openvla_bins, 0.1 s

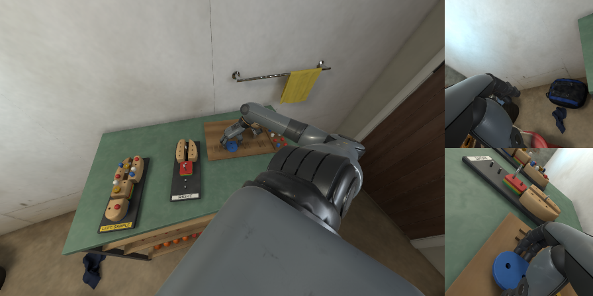R 50 -15 796, 0 64 77, -99 13 -10, 54, tips 17 11 124, 27 82 125, 6 81 125, -13 40 66. L -559 332 79, 0 64 77, 79 47 -39, 96, tips 17 13 122, 29 -106 123, 6 -107 125, -18 -107 121. Base. Head -52 50. Camera 630, 0 -64 -77

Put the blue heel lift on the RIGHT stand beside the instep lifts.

128 125 125 128 128 128 101 128 129 128 128 127 128 128 127 128 128 128 128 128 128 128 128 128 128 255 128 128 128 128 128 128 128 128 128 128 128 128 128 128 128 128 128
